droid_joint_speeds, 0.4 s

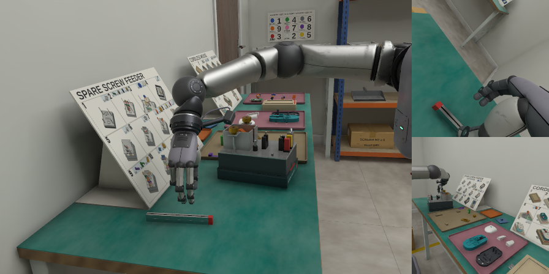R joints 96 11 77 69 -53 -54 -48, 513 138 72, 0 0 -100, -8 100 0, 43, tips 13 11 105, 20 67 106, 5 68 106, -8 34 55. Torso joints 690. Base. Camera 311 701 369, 27 -91 -30, -96 -26 -6

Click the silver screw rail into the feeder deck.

[-0.01, 0.00, -0.01, 0.01, 0.00, 0.02, -0.01, 0.61, 0.000, -0.002, -0.001, 0.000, -0.010, 0.000, 0.000, -0.007, 0.000, 0.000, 0.000, 0.000, 0.000, 0.000, 0.000, 0.000]
